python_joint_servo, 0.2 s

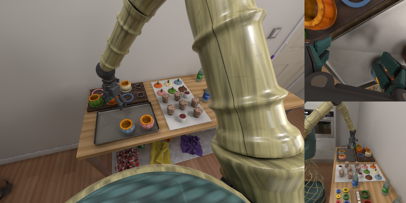R joints 138 -1 31 107 -31 -39 97, 665 52 102, 0 1 -100, -74 -68 -1, 102. Torso joints 650. Base. Head -16 45. Camera 128 -23 620, 67 -20 -71, -28 -96 0
arm.servo_j([2.414, -0.025, 0.545, 1.870, -0.541, -0.681, 1.700])
arm.gripper.move(0.102)
torso.move(0.650)
base.move(0.000, 0.000, 0.000)
head.move(-0.285, 0.791)

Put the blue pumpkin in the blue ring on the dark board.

arm.servo_j([2.474, -0.020, 0.543, 1.996, -0.543, -0.619, 1.737])
torso.move(0.648)
